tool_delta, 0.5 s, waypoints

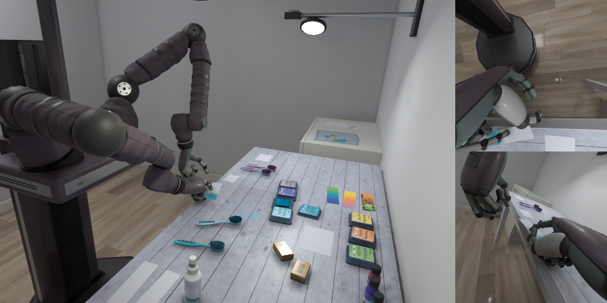R -104 562 1006, 15 91 39, 78 -35 52, 0, tips 35 89 105, 30 120 139, 6 32 67, -9 29 61, -22 31 56. L -97 528 1172, 70 71 9, 70 -70 9, 30, tips 15 -19 139, 23 -65 141, 6 -65 140, -9 -32 70, -22 -31 63. Camera 541, 1 34 94, 100 -2 0

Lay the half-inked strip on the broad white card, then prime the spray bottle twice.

R506489503503500500500t500500500i498479506m500500500r500500500l500500500 L500500500500500500499t500500500i500500500m500501500r500500500l500500500
